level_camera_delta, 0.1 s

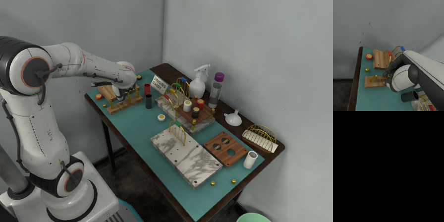R -193 726 847, -5 100 9, -15 -9 98, 2, tips 21 54 176, 34 78 179, 9 76 177, -14 61 79, -31 60 72. Base. Camera 808, 3 69 73, 100 -5 0

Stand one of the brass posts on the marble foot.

R502484498500500500498t503510497i498492497m501498499r500500500l501500500
